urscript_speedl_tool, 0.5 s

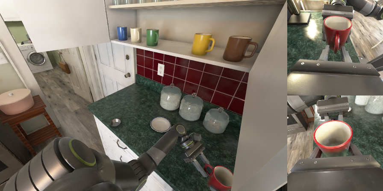R 317 595 228, -54 46 71, 80 0 60, 75. L 286 592 271, 54 45 -71, -80 2 -60, 36. Camera 678, 0 55 83, 100 0 0

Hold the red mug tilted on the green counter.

speedl(in_tool([-0.006, 0.000, -0.012, 0.00, 0.00, 0.00]), a=5) # right
rq_move(104) # right
speedl(in_tool([-0.007, -0.014, -0.083, 0.02, -0.01, -0.03]), a=5) # left
rq_move(172) # left
